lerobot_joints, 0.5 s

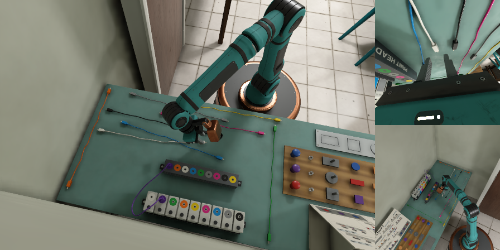R joints 14 13 98 21 90 -137, 693 -69 56, -24 43 -87, -87 -49 0, 31. Camera 1043 87 1002, -35 -23 -91, -59 81 2
{"j1.pos": 13.6, "j2.pos": 12.8, "j3.pos": 98.4, "j4.pos": 21.4, "j5.pos": 89.9, "j6.pos": -137.2, "grip.pos": 28}

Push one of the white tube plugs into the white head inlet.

{"j1.pos": 17.3, "j2.pos": 20.3, "j3.pos": 98.0, "j4.pos": 33.3, "j5.pos": 101.8, "j6.pos": -142.0, "grip.pos": 28}
